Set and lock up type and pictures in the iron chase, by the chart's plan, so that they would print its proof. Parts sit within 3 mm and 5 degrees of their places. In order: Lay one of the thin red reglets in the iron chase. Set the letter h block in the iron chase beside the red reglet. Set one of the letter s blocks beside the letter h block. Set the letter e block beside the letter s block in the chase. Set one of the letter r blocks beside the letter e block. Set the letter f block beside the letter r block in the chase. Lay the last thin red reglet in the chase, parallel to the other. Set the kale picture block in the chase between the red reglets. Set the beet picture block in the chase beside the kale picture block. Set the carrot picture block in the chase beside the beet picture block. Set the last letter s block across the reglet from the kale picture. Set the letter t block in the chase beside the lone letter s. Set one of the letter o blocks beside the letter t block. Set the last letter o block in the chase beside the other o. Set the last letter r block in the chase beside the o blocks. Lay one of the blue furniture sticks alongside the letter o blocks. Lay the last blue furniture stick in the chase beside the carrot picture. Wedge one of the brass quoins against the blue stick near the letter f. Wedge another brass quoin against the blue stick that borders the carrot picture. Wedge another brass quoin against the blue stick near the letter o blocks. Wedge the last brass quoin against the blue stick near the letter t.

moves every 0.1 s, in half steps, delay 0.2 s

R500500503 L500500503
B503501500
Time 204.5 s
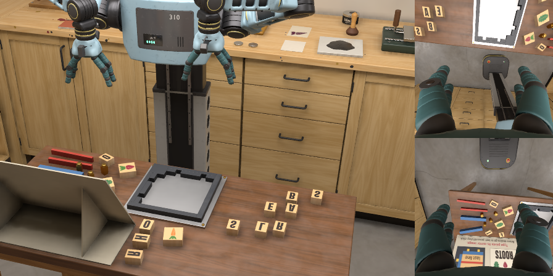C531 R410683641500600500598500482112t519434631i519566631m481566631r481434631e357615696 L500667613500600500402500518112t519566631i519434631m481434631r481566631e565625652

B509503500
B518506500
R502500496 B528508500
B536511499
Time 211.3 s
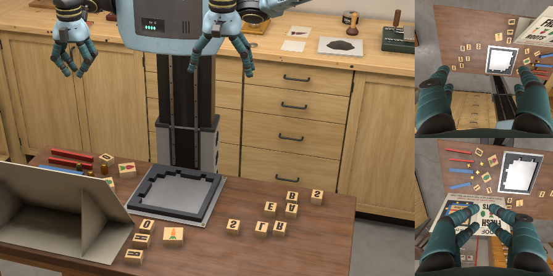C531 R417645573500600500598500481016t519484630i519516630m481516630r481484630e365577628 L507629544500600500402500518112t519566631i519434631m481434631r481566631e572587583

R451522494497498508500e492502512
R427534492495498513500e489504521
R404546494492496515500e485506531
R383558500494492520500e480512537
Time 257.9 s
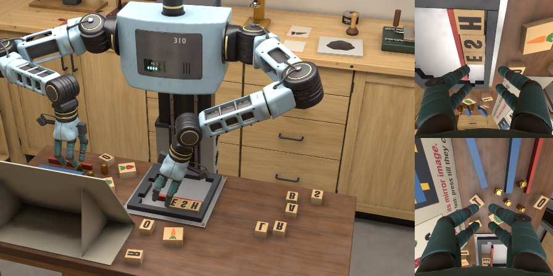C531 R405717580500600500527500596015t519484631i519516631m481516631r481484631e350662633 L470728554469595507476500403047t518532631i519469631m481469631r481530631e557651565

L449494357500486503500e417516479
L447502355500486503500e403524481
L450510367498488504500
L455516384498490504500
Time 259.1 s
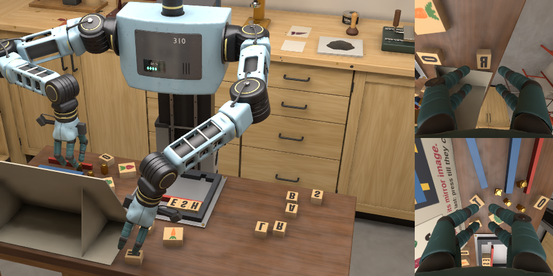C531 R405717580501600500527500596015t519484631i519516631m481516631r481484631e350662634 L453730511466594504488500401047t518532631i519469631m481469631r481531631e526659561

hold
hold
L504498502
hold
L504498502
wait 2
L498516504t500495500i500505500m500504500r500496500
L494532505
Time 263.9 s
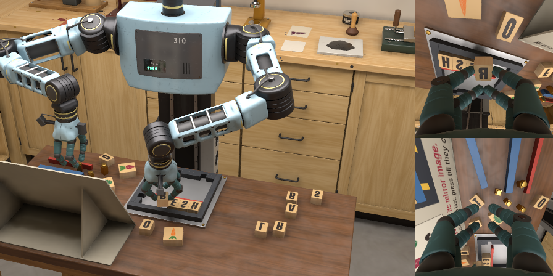C531 R405717580501600500527500596015t519484631i519516631m481516631r481484631e350662634 L469728561503594533400500509025t519519630i519479631m481492627r481508626e540656561

L499506525
hold
hold
hold
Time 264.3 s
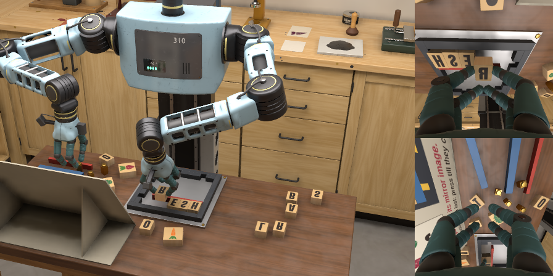C531 R405717580501600500527500596015t519484631i519516631m481516631r481484631e350662634 L469729566509594533404500527025t519519630i519479631m481492627r481508626e537657560

hold
L499506501501502499500
L497516500502504496500
L499522501
L500522500
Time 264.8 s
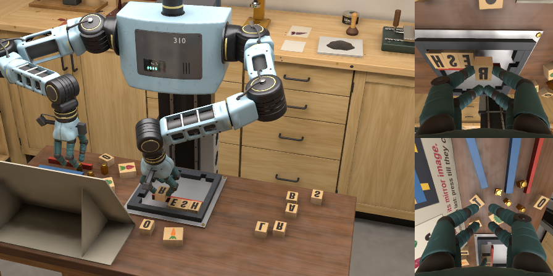C531 R405717580500600500527500596015t519484631i519516631m481516631r481484631e350662634 L468730566510593534404500528025t519519630i519479631m481492627r481508626e535658560

L504518502
L506514500500500500500
L508508500
L508504500
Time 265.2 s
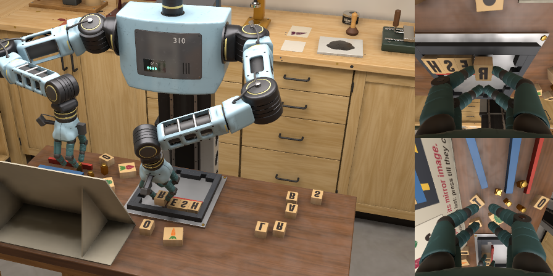C531 R405717580501600500527500596015t519484631i519516631m481516631r481484631e350662634 L468734566512593534404502529025t519519630i519479631m481492627r481508626e534659561

hold
hold
L503498500
hold
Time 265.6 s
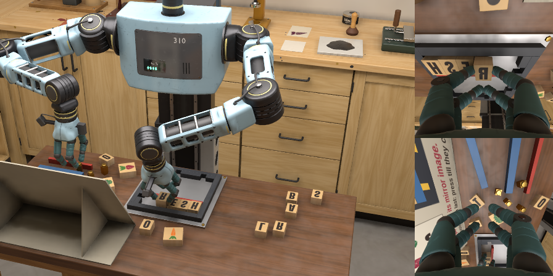C531 R405717580501600500527500596015t519484631i519516631m481516631r481484631e350662634 L469734566512593534404502529025t519519630i519479631m481492627r481508626e535660561

hold
Lt500496499i500508498
Lt500501500i500501500
Lt500502500i500498500m500498500r500502500
Lt500504500i500496500m500495501r500505501
Lt500505500i500494500m500489502r500511502
Lm500487503r500513503
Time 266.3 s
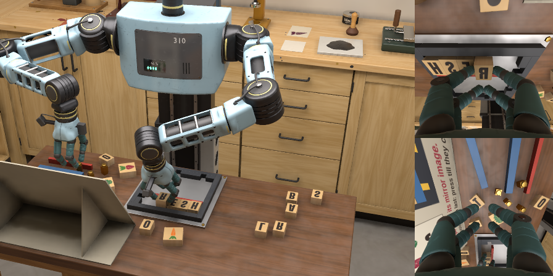C531 R405717580501600500527500596015t519484631i519516631m481516631r481484631e350662634 L469734566512593534404502529030t519522631i519476631m481491627r481509627e535660561

Lt500502500i500499500m500488503r500512503
Li500501500m500491502r500509502
Lr500505502
Lm500497501r500503501
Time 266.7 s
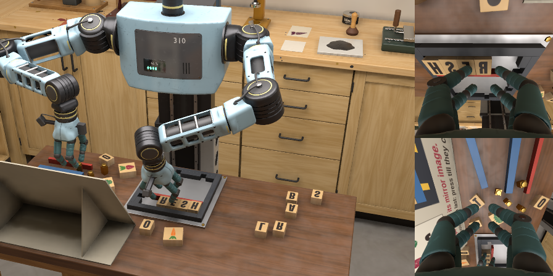C531 R405717580501600500527500596015t519484631i519516631m481516631r481484631e350662634 L469734566512593534404502529037t519526631i519473631m481477630r481523630e535660561

L503494503r500502501
L503484503
L501472501
L501464501
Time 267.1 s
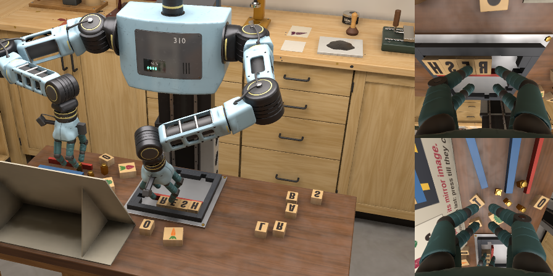C531 R405717580501600500527500596015t519484631i519516631m481516631r481484631e350662634 L469734566512593534404501529036t519526631i519474631m481474631r481525631e535659561

L504462502501500501500
L504468502
L501478501
L501488501501500501500
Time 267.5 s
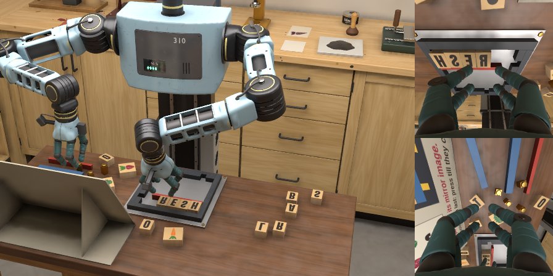C531 R405717580501600500527500596015t519484631i519516631m481516631r481484631e350662634 L469728566511593535404501529036t519526631i519474631m481474631r481526631e536657560

hold
hold
hold
L503498503
R503492503e500492497 L503492503e499488499
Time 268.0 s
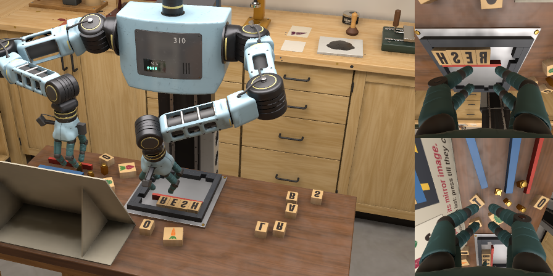C531 R405717580501600500527500596015t519484631i519516631m481516631r481484631e350662634 L469726566511593535404500529036t519526631i519474631m481474631r481526631e537656560

R501478501e500478497 L503478503e499476499
R501460501e500464497 L501462501e500462500
R501444501e500454497 L501446501e500452500
R503440503e500450497 L501440501e500448500
R503446503e500452497 L504446502e500450500
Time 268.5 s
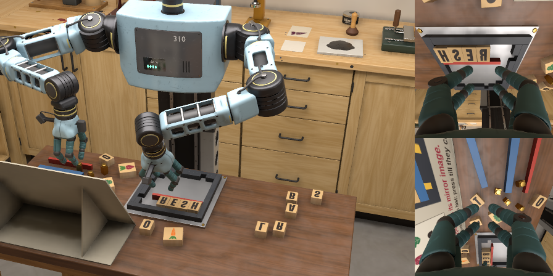C531 R405711580501600500527500596015t519484631i519516631m481516631r481484631e350657633 L469721566510593535404500529036t519526631i519474631m481474631r481526631e537651560

R503452503e501456499 L504452502e500456500
R501450501e501452499 L504452502e500452500
R503448500e501448499 L501448501e499450501
R503442500e500444497 L501442501e497444500
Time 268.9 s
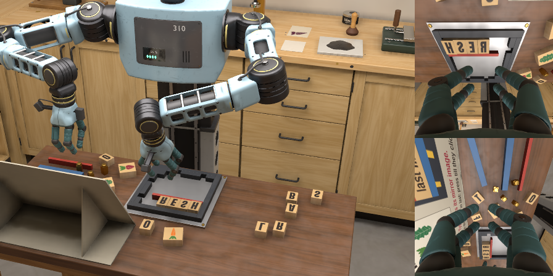C531 R405703580500600500527500596015t519484631i519516631m481516631r481484631e350649634 L469712566511593535404500529036t519526631i519474631m481474631r481526631e537642560

R503444503e500446497 L501444501e497446500
R503448503e500450497 L503450503e500450500
R503454503e501454499 L503454503e500454500
R501454501e501452499 L503454503e499452501
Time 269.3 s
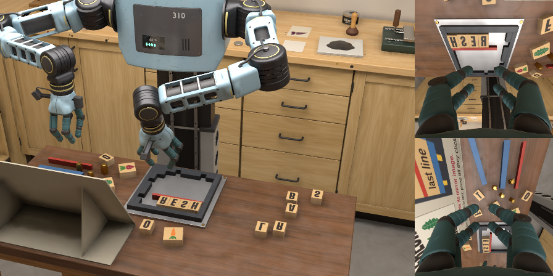C531 R405693580500600500527500596015t519484631i519516631m481516631r481484631e350640633 L469703566511593535404500529036t519526631i519474631m481474631r481526631e537633560

R501458501e501450499 L501458501e497452500
R501468501e501462499 L501470501e497464500
hold
hold
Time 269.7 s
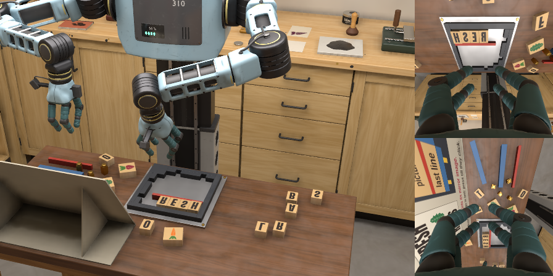C531 R405687580501600500527500596015t519484631i519516631m481516631r481484631e350632634 L469697566511593535404500529036t519526631i519474631m481474631r481526631e537625560

hold
hold
R510510499500496497500t500490500i500511500m500511500r500489500 L516500496
R519524494497492494500t500484500i500516500m500516500r500484500 L533502491
R530546486498486489500 L559508481
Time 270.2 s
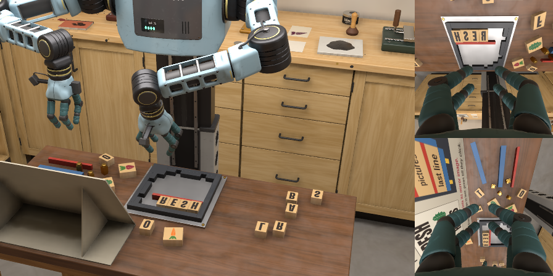C531 R405686580501600500527500596019t519482631i519517632m481517631r481482631e350631633 L470696566511593535404500529036t519526631i519474631m481474631r481526631e537625560

R545566478496482484500 L582516470
R555588471497476479500t500498500 L608526460
R566608466495472474500 L625538455
R568622464495470472500 L636550453
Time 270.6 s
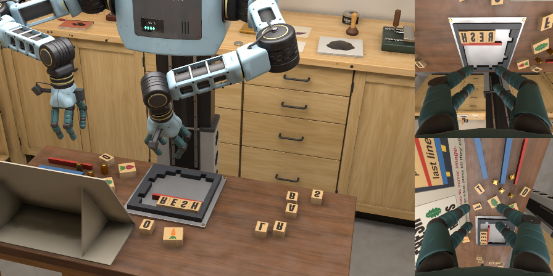C531 R410694577508600499519499598046t519469631i519531632m481531631r481469631e352636630 L479697562510593535404500528036t519526631i519474631m481474631r481526631e547625562

R569628466494468470500 L638558451
R563620468495472472500 L628562455
R555608474497474476500 L610560460
R542584480496482481500 L585550471
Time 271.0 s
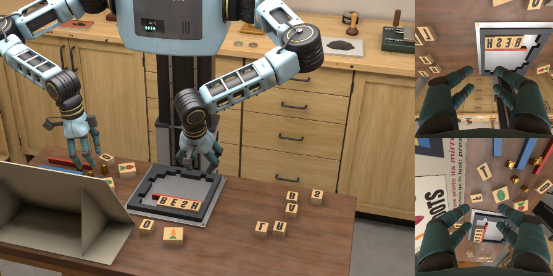C531 R422715571523597501501498600047t519469631i519531631m481531631r481468631e359647625 L501706554510593535404499528036t519526631i519474631m481474631r481526631e561627567

R529560487496486487500 L560536480
R516534493 L534520490
R507516499
hold
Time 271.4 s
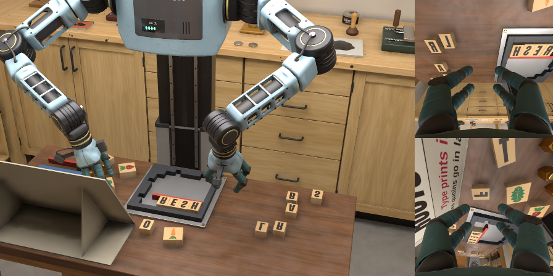C531 R429729567533594504489499599047t519469631i519532631m481531631r481468631e364653621 L516715548510593536404500528036t519526631i519474631m481474631r481526631e566629570

hold
R500498503500500500500
hold
R501498501
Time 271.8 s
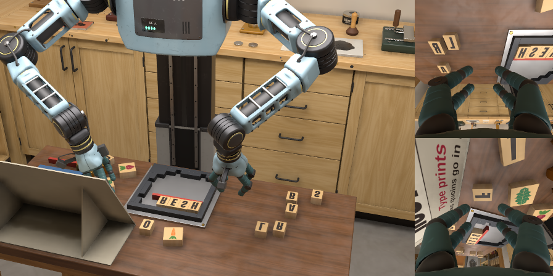C531 R429730567534594504489500599047t519469631i519532631m481531631r481468631e364654621 L516715548510593535404500529036t519526631i519474631m481474631r481526631e566630570

hold
hold
L498498504
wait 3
R500516500
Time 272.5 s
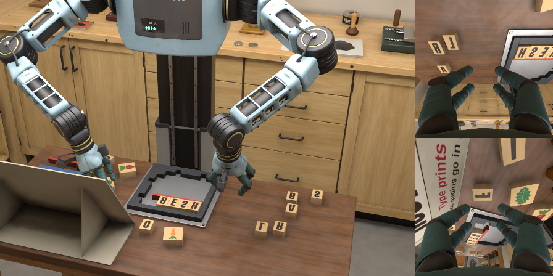C531 R429730567534594504489500599047t519469631i519532631m481531631r481468631e364654621 L516715548510593535404500529036t519526631i519474631m481474631r481526631e566629570

R500534500
R500544500
R500544500
R500536500
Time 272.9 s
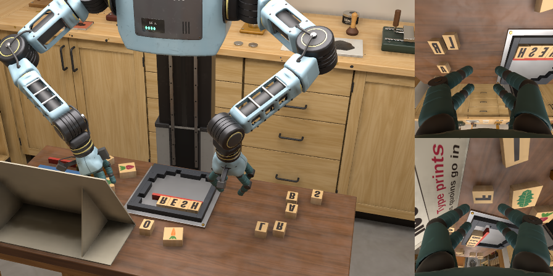C531 R429735567534594504489500599047t519469631i519532631m481531631r481468631e366656621 L516715548510593535404500529036t519526631i519474631m481474631r481526631e566629570

R501528501
hold
hold
R500502503
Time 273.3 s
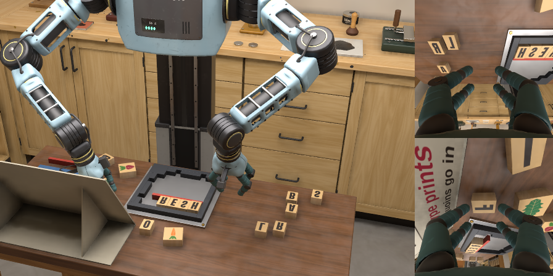C531 R430740566534594504489500599047t519469631i519532631m481531631r481468631e368658620 L516715548510593535404500529036t519526631i519474631m481474631r481526631e566629570

hold
hold
hold
hold
hold
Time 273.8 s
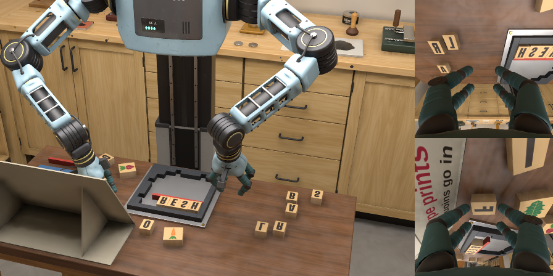C531 R429740566534594504489500599047t519469631i519532631m481531631r481468631e368658620 L516715548510593535404500529036t519526631i519474631m481474631r481526631e566629570

R499498501
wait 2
Rt500505500i500494500m500495500r500505500
hold
Rt500505500i500494500m500495500r500505500
Rt500504500i500495500m500495500r500505500
Rt500503499i500494498m500495499r500505499
Rt500507498i500489496m500490497r500509497
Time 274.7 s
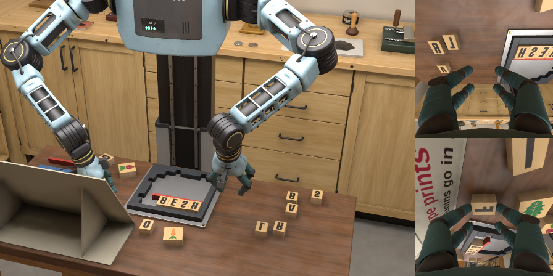C531 R429740566534594504489500599038t519473631i519527632m481527631r481473631e368658620 L516715548510593535404500529036t519526631i519474631m481474631r481526631e566629570

Rt500510497i500484495m500487496r500513496
hold
Rt500511498i500483496m500492498r500508498
hold
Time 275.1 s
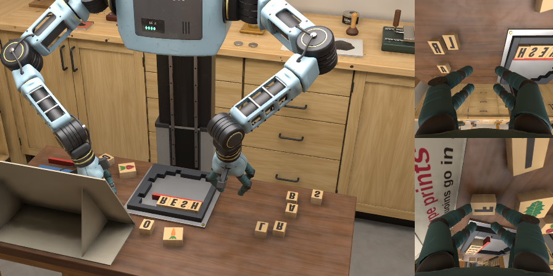C531 R429740566534594504489500599035t519474631i519525631m481515628r481485628e368658620 L516715548510593535404500529036t519526631i519474631m481474631r481526631e566629570

Rt500510498i500485496m500499500r500501500
Rt500508498i500487497m500503501r500497501
R500484503t500506499i500490498m500506502r500494502
R500458503t500505499i500492498m500508502r500492502
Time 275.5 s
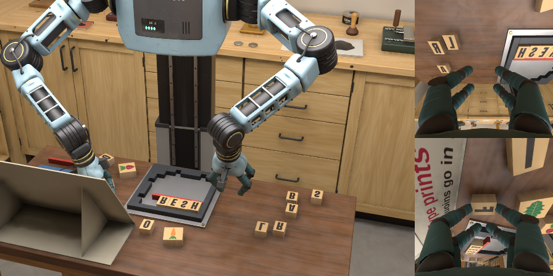C531 R429740566534594504489500599035t519475631i519526631m481512628r481487628e368658620 L516715548510593535404500529036t519526631i519474631m481474631r481526631e566629570

R503436503500494500500t500503499i500494499m500507502r500493502e482472495
R507426504500482500500r500494502
R515436505500464500500t500505499i500491498m500501500r500499500
R524458508501444499500t500509498i500486496m500494498r500506498
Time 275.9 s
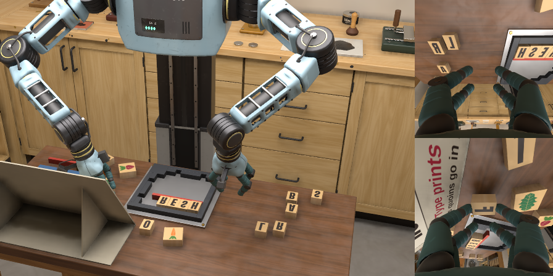C531 R430731567534594504486500599036t519474631i519526631m481519630r481480630e365654620 L516715548510593535404500529036t519526631i519474631m481474631r481526631e566630570

R534480510501422499500t500511497i500483495m500491497r500510497
R541490511501402499500
R543492511500390500500t500510498i500484496m500496499r500504499
R543494511500384500500t500508499i500486497m500501501r500499501
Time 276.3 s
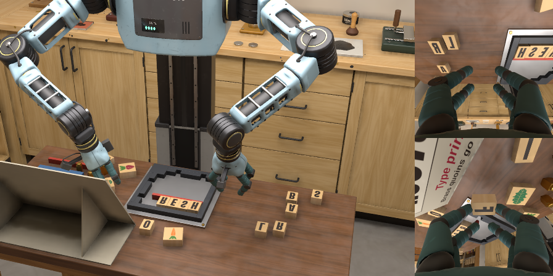C531 R435726568528594520441500581035t519475631i519526631m481512627r481488628e369653613 L516715548511593535404500529036t519526631i519474631m481474631r481526631e566630570

R542496510500384500500t500506499i500489498m500504502r500495502
R542496507500384500500t500505499i500491498m500506502r500493502
R541498506500382500500t500504499i500493498m500507502r500493502
R539502504500382500500t500503499i500494498m500506501r500494501
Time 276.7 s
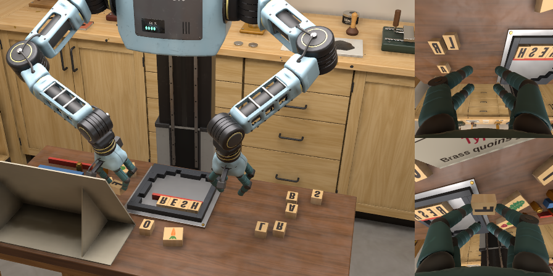C531 R441726570512594532406500534035t519474631i519526632m481515629r481484629e380653602 L516715548511593535404500529036t519526631i519474631m481474631r481526631e566629570

R540504501500382500500i500494499m500505501r500495501
R540506499499382501500t500505499i500491498m500501500r500500499
R540508496499382501500t500508498i500487497m500494498r500506498
R541510494500384500500t500511497i500483495m500490497r500510497
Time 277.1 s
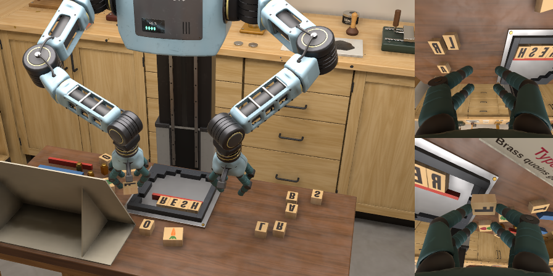C531 R448727570486594532409500458036t519474631i519526631m481520630r481479630e393652594 L516715548510593535404500529036t519526631i519474631m481474631r481526631e566629570

R538510494500390500500i500483495
R537508496500400500500
R530508494499418499500t500509498i500485496m500499500r500501500
R523506495499438499500t500507499i500488497m500504501r500497501
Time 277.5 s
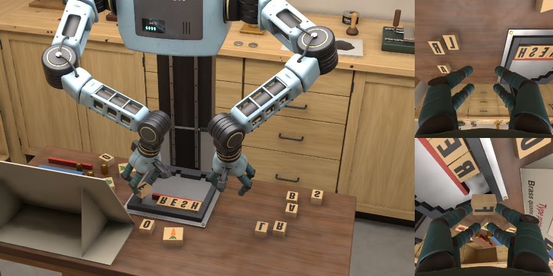C531 R455729568470594517451500413035t519475631i519526631m481511627r481488627e405650590 L516715548510593535404500529036t519526631i519474631m481474631r481526631e566629570

R514504498499460499500t500506499i500490498m500506502r500494502
Rt500505499i500491498m500507502r500493502
Ri500492499
R500498503500498500500i500491498
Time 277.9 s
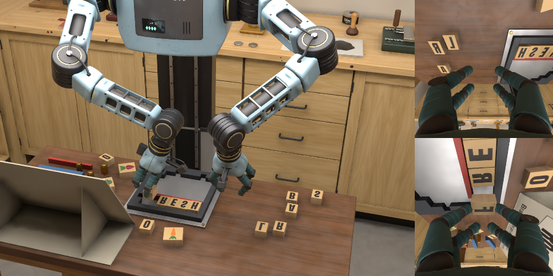C531 R457729567467594510472500404035t519474631i519526631m481516629r481483629e409649589 L516715548510593535404500529036t519526631i519474631m481474631r481526631e566629570

Rt500507499i500488497m500498500r500502500
Rt500508498i500486496m500496499r500504499
Rt500509498i500485496m500495499r500505499
Rt500508498i500487496m500498499r500502499
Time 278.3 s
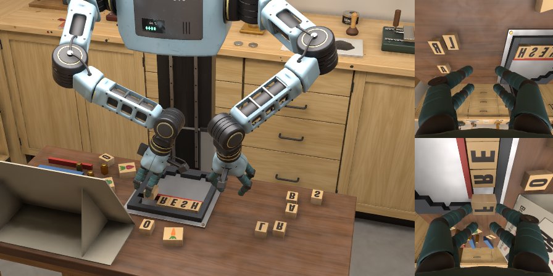C531 R457729567467594509473500404035t519474631i519526631m481517629r481483629e409649589 L516715548510593535404500529036t519526631i519474631m481474631r481526631e566629570

R497500503t500507499i500489497m500501500r500499500
R496500504t500506499i500491498m500503501r500497501
Rt500505499i500492498m500504501r500496501
Rm500504501r500496501
Rt500505499i500493499
